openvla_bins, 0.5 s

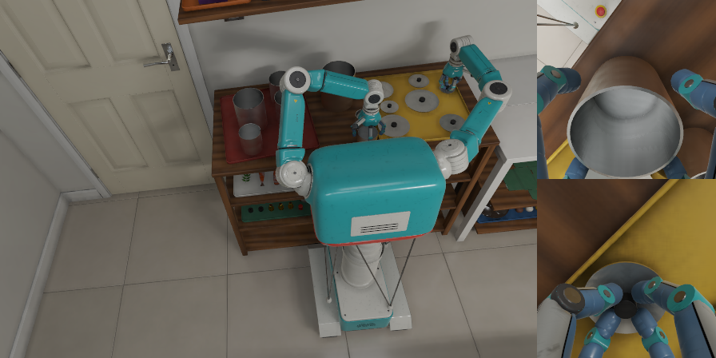R 805 -416 1748, 11 59 80, -99 11 6, 15, tips 0 -13 123, 15 0 124, 0 15 124, -16 0 124. L 397 -183 1566, 10 60 80, -99 5 9, 89, tips 0 50 122, 51 0 123, 0 -53 123, -51 0 123. Base. Camera 1267, -11 -59 -80

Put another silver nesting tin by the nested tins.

128 128 127 129 128 128 0 128 146 114 103 128 106 128 103 106 153 128 106 63 107 107 129 133 135 208 128 129 129 128 128 128 128 129 128 128 128 128 128 128 128
